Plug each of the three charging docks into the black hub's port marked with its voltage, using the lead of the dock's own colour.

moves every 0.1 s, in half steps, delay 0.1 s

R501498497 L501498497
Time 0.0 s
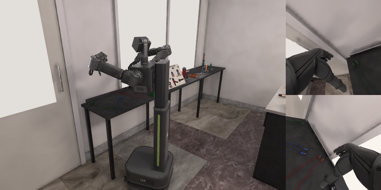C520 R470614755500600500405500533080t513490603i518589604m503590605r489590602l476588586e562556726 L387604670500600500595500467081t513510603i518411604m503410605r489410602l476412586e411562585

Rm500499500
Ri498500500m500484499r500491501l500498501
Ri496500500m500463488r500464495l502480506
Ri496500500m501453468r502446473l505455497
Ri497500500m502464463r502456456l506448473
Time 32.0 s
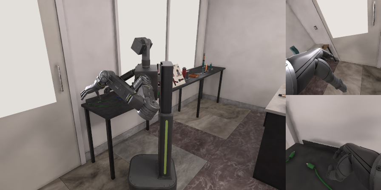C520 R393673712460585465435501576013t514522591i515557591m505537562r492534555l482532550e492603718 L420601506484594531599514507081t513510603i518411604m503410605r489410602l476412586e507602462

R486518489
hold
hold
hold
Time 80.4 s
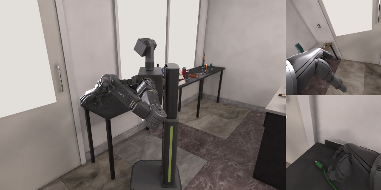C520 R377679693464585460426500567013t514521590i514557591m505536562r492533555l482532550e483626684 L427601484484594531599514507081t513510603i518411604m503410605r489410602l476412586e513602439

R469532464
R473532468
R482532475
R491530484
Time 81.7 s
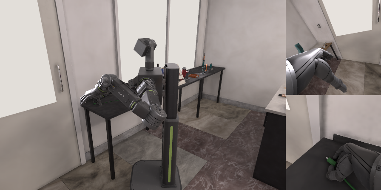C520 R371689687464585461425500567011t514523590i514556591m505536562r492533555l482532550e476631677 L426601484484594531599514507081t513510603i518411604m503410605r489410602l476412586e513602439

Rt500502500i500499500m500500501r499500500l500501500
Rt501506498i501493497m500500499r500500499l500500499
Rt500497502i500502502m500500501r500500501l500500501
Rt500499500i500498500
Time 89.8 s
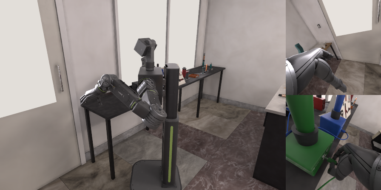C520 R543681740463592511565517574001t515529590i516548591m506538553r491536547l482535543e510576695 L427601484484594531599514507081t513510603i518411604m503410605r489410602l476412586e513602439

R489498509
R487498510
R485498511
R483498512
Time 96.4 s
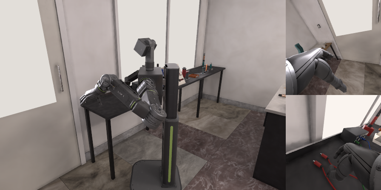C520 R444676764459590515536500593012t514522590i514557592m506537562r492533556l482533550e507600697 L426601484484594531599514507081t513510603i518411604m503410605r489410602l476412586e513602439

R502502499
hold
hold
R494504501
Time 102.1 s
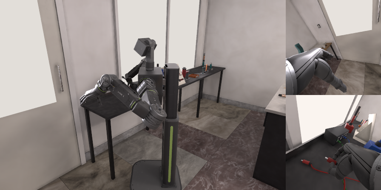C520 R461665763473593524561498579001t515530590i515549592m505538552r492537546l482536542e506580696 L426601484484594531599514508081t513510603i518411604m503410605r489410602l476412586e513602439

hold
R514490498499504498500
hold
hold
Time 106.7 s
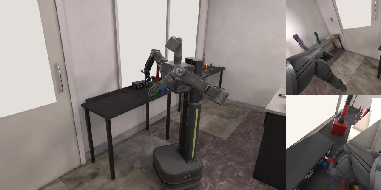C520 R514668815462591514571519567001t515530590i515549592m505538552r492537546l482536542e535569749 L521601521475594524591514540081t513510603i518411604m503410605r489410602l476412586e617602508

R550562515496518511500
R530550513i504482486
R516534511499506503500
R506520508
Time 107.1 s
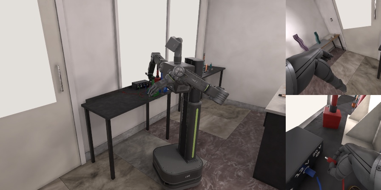C520 R522678817458589516576525560001t515530590i515549592m505538552r492537546l482536542e536577751 L521601521475594524591514540081t513510603i518411604m503410605r489410602l476412586e617602508

R502510505
hold
hold
hold
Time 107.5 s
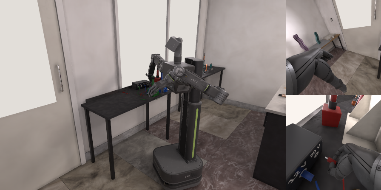C520 R522681818458589516577526559001t515530590i515549592m505538552r492537546l482536542e536579751 L521601521475594524591514540081t513510603i518411604m503410605r489410602l476412586e617602508

R500498500
R497498503
R496498506497500499500
R492498508497498499500
R491500508497498497500
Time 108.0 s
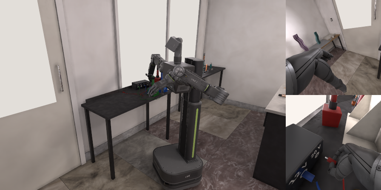C520 R522681819458590515577526559001t515530590i515549592m505538552r492537546l482536542e536579751 L521601521475594524591514540081t513510603i518411604m503410605r489410602l476412586e617602508

R491500508497496497500
R491500508
R491498508497498497500
R491498508497498497500
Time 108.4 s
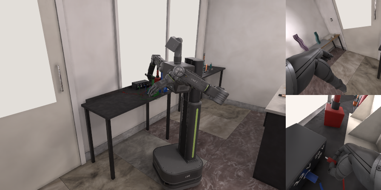C520 R520681821459590513576526560001t515530590i515549592m505538552r492537546l482536542e537581752 L521601521475594524591514540081t513510603i518411604m503410605r489410602l476412586e617602508

R491498508
R491498510
R493500510
R494498511
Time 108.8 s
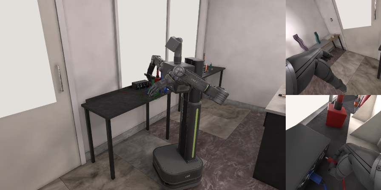C520 R518681822460591511576526560001t515530590i515549592m505538552r492537546l482536542e537583752 L521601521475594524591514540081t513510603i518411604m503410605r489410602l476412586e617602508

R493500510
R493498510
R493498510
R492496512
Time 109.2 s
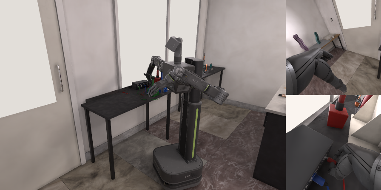C520 R517681824460591511576526560001t515530590i515549591m505538552r492537546l482536542e536585752 L521601521475594524590514540081t513510603i518411604m503410605r489410602l476412586e617602508

R490496513
R489498516
R489498516
R490498513
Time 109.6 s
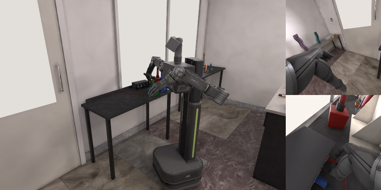C520 R516681825460591511576526560001t514530590i515549591m505538552r492537546l482536542e536587752 L521601521475594524590514540081t513510603i518411604m503410605r489410602l476412586e617602508

hold
R493498510
hold
hold
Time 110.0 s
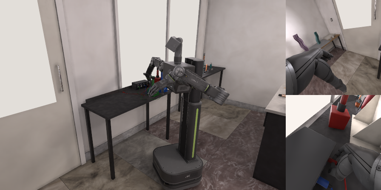C520 R516681826460591511576526560001t514530590i515549591m505538552r492537546l482536542e535588752 L521601521475594524590514540081t513510603i518411604m503410605r489410602l476412586e617602508

hold
hold
R499498498
R502498495t503514492i503485490
Rt501505498i501494497
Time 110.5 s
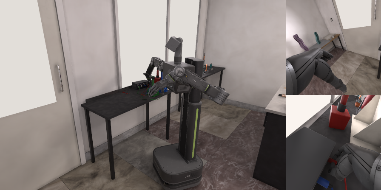C520 R516681826460591512576526560001t514530590i515549591m505538552r492537546l482536542e536587752 L521601521475594524590514540081t513510603i518411604m503410605r489410602l476412586e617602508

Rt499500500i500501500
R500498496t499499500
Rt500498500i500502500
Rt500497500
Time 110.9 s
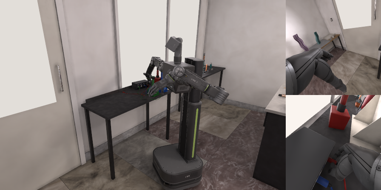C520 R516680826460591512576526560003t514529590i515551592m505538552r492537546l482536542e536587752 L521601521475594524590514540081t513510603i518411604m503410605r489410602l476412586e617602508

Rt500493501i499505499m500499502r500499501l500499501
Rt500494500i499507499m500499505r500497503l500499503
Rm500498506r500498506l501498505
Ri499502500m500499506r500499504l500499503
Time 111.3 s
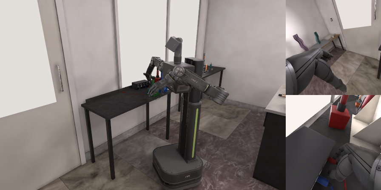C520 R516681826460591511576526560012t514523590i514557591m505537555r492535548l481535544e536587752 L521601521475594524590514540081t513510603i518411604m503410605r489410602l476412586e617602508

Rm500500505r500500502l501499504
Ri500499501m500500504r500500502l500499503
hold
hold
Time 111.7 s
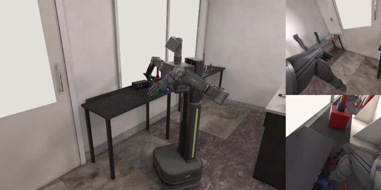C520 R516681826460591511576526560012t514522590i514558592m505536562r492534553l482533549e536587752 L521601521475594524590514540081t513510603i518411604m503410605r489410602l476412586e617602508

Rr500500502l500500501
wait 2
R503488497498500501500r500500501
R505478491497500499500t501502501i501497500
R501456478494500496500t501504501i501495500
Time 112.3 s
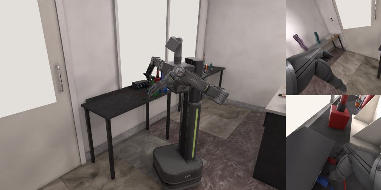C520 R516680825460591511576526560012t514522590i514557592m505536562r492534555l482533550e537585752 L521601521475594524591514540081t513510603i518411604m503410605r489410602l476412586e617602508

R496438460490500493500i501495500
R482422440486500489500t500503500i500495500
R471416423481500487500
R459414411478502484500t500502500
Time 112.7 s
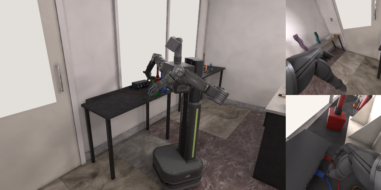C520 R515670819464593506577526558005t515526591i515552592m505536562r492534555l482533550e540573751 L521601521475594524590514540081t513510603i518411604m503410605r489410602l476412586e617602508

R452418405474502481500t500502500
R448422401472502482500t500498499i500499499
R445426400470502482500t500502498i501496498m500500499r500500499
R446428397471500484500t500501500i500500499m500501500r500499500
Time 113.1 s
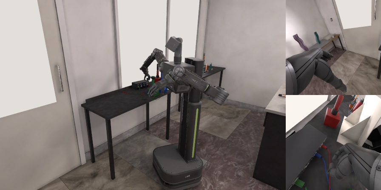C520 R507657803474596494581525553004t515527590i515550592m505536562r492534555l482533550e541563747 L521601521475594524590514540081t513510603i518411604m503410605r489410602l476412586e617602508

R448428396473498488500t500502499i500498499m500501500
R454428396474496492500t501506498i501495498m500500498r500500498l501500498
R460426395476494495500t500500501i500501501m500500501r500500501l501500500e494442467
R465422395478490501500t500499501r500500501e489426455
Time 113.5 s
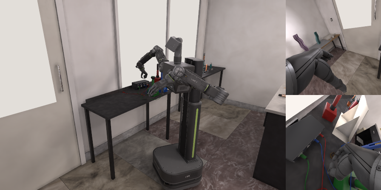C520 R499645785481596480582527550000t515531589i516546590m505537561r492534554l482533549e541555744 L520601521475594524590514540081t513510603i518411604m503410605r489410602l476412586e617602508

R468422392482488504500e496424451
R474420391484486507500e517432455
R480418391484484509500e535440461
R486416393486482513500e550446460
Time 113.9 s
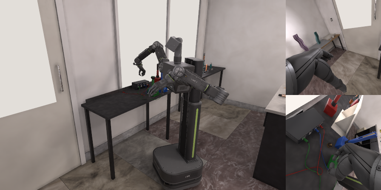C520 R494632767480594470578533553002t515529590i515550592m505537563r492533556l482533550e542543736 L520601521475594524590514540081t513510603i518411604m503410605r489410602l476412586e617602508

R491416395488480516500e565458469
R494418398489478520500
R498420402490478522500
R499434419491482519500
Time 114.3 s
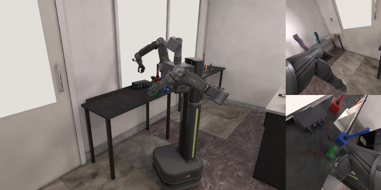C520 R491618750476590463568543559002t515528590i515550592m505537563r492533556l482533550e553536730 L521601521475594524590514540081t513510603i518411604m503410605r489410602l476412586e617602508

R502450440491486515500
R503472466
R502486484
R500496496
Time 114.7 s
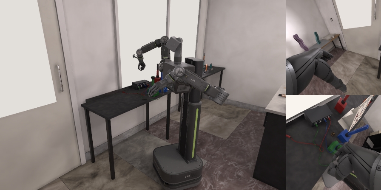C520 R491610740472586458560550562002t515528590i515550592m505537563r492533556l482533550e559534728 L521601520475594524590514540081t513510603i518411604m503410605r489410602l476412586e617602508

hold
hold
hold
B496499501
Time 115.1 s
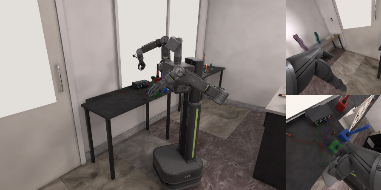C520 R491610740472586457560551562002t515528590i515550592m505537563r492533556l482533550e559534728 L521601521475594524591514540081t513510603i518411604m503410605r489410602l476412586e617602508

B484496503
B469492505
B460489507
B459488508
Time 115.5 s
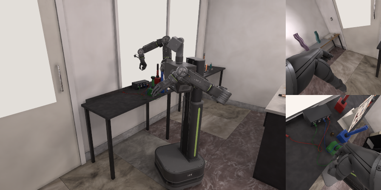C520 R500610744472586457559551563002t515528590i515550592m505537563r492533556l482533550e569534734 L532601526475594524590514541081t513510603i518411604m503410605r489410602l476412586e629602515

B467491506
B483495503
B494497501
B495496502
